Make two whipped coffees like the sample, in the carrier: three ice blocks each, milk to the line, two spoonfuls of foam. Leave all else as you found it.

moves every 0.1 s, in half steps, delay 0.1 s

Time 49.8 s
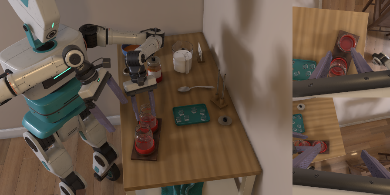C543 R458700449541591489474500404128e362654429 L479749493509596474406499465060e493706579

L537506530506466503500
L537506530506468503500
L535508531506468503500
L535508531507466505500
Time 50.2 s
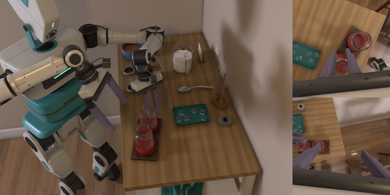C543 R458700449541591489474500404128e362654429 L488750500512598482419499442029e493706582

L535510531507466505500
L535514531507468505500
L535520529507468505500
L535526529505466506500
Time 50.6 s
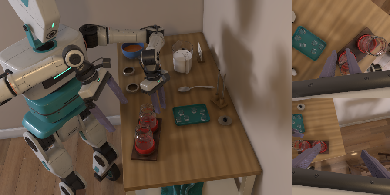C543 R458700449541591489474500404128e362654429 L495753507511599490436499423029e493706585

L535530529505466506500
L535534531505466506500
L533536529503468506500
L533538529503468506500
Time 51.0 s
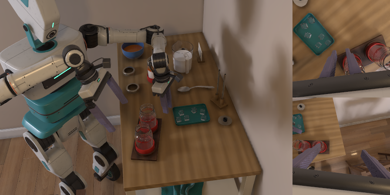C543 R458700449541591489474500404128e362654429 L503760513508600496458500409029e492708589

L535540529503466506500
L533540527503466508500
L533540527501468508500
L531538525501470506500
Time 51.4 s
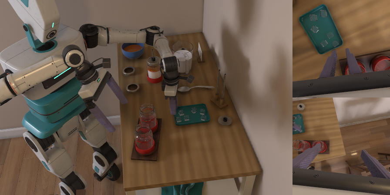C543 R458700449541591489474500404128e362654429 L510769519503600499483500401029e491711592

L524528520500476504500
L515518512500486502500
L507508507500494500500
L502502502500498500500
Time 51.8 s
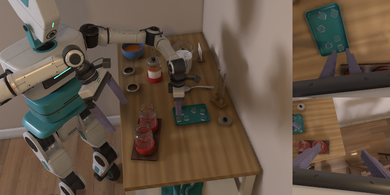C543 R458700449541591489474500404128e362654429 L515774523500600500498500400029e491712594

hold
hold
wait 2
L498510500500494500500
L498520500500488500500
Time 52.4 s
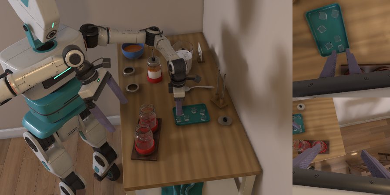C543 R458700449541591489474500404128e362654429 L515774523500600500499500400029e491713594

L498534502500482500500
L498544502500476500500
L500544500500482500500
L500536500500492500500
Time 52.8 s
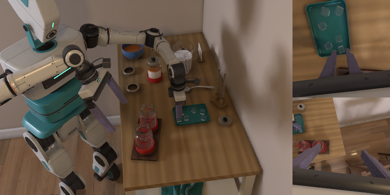C543 R458700449541591489474500404128e362654429 L515781524500600500512500401029e490715595

L500520500
L500506500
hold
hold
L500500500500500500471
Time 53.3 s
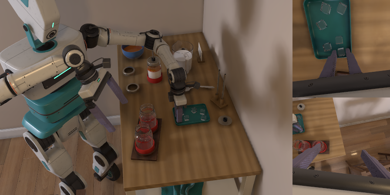C543 R458700449541591489474500404128e362654429 L515786524500600500516500401029e489717594

hold
hold
hold
hold
hold
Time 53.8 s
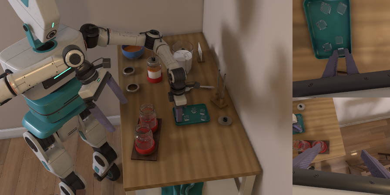C543 R458700449541591489474500404128e362654429 L515786524500600500516500401021e489717594

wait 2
L500484500
L498464500
L490440497
L475422493
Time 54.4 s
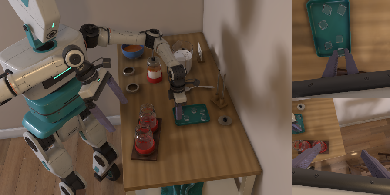C543 R458700449541591489474500404128e362654429 L514781524500600500516500401021e490716595

L461416490
L450418487502500500500
L444420486
L442422484e508464483
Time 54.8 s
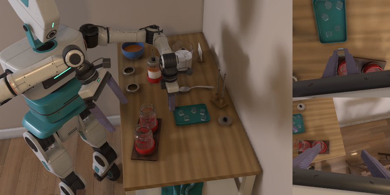C543 R458700449541591489474500404128e362654429 L505762521501600500516500401021e491710594

L438428480500498502500e509444487
Re498500500 L432434481e506436483
Re500500500 L426446480e504448479
L424460480e502456478
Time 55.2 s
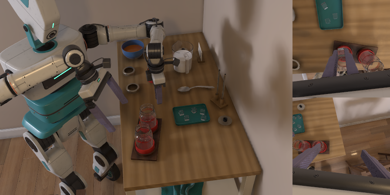C543 R458700449541591489474500404128e362654429 L491747517501600500517500401021e493699590

L438476484e500464480
L459488488500498502500
L479496494
hold
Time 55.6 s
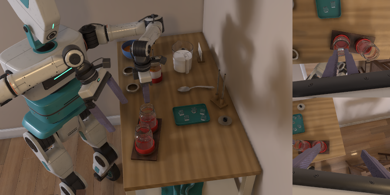C543 R458700449541591489474500404128e362655429 L479742514500600501517501402021e493692585

hold
L502516498
L502534498
L502552500
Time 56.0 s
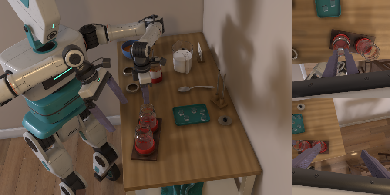C543 R458700449541591489474500404128e362655429 L479745514500600501517501402021e493693585

L500564502498500500500
L500566502
L500562500
L500552498
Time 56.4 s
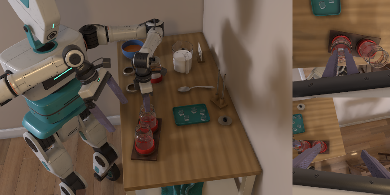C543 R458700449541591489474500404128e362655429 L479758514500600500517500402021e493698587

L502538498
L500520500
hold
hold
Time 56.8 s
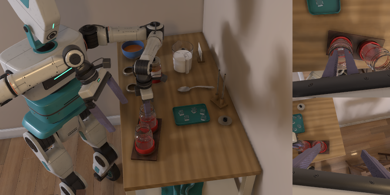C543 R458700449541591489474500404128e362655429 L479765514500600500517500402021e493702587

hold
L500500500500500500510
L500500500500500500506
hold
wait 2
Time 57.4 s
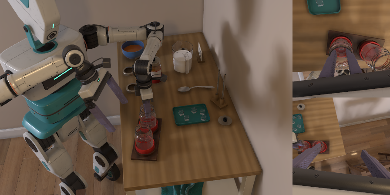C543 R458700449541591489474500404128e362655429 L479765514500600500517500402028e493702588

hold
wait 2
L500500500500500500488
hold
hold
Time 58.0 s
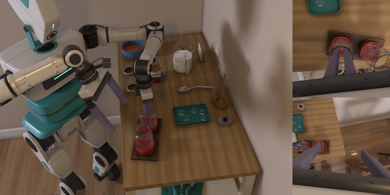C543 R458700449541591489474500404128e362655429 L479765514500600500517500402015e493702588

hold
L500496500
L500490500
L500478500
L500462500
L500448500
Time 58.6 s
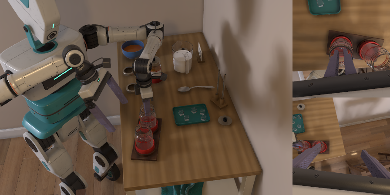C543 R458700449541591489474500404128e362655429 L479763514500600500517500402015e493701587

L500440500
L500452500e500470496
L500478500e500480498
Le500496500
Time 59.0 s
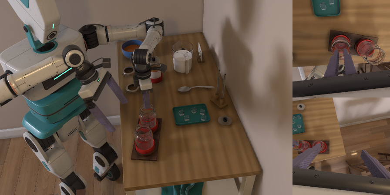C543 R458700449541591489474500404128e362655429 L479751514500600499517500402015e493696587

hold
hold
L502484500500500500514
L506472501
